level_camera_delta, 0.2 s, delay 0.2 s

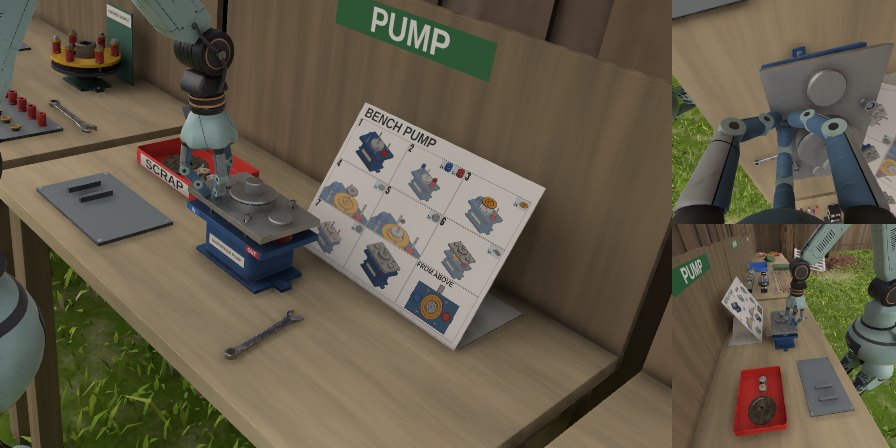R -146 616 1217, 10 100 0, 100 -10 2, 9, tips 0 -12 146, 10 8 146, -11 7 146. Base. Camera 758, 6 48 88, 99 -12 0

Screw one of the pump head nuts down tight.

R500502500510604500491t500502499i496497498m505493496 B500500500
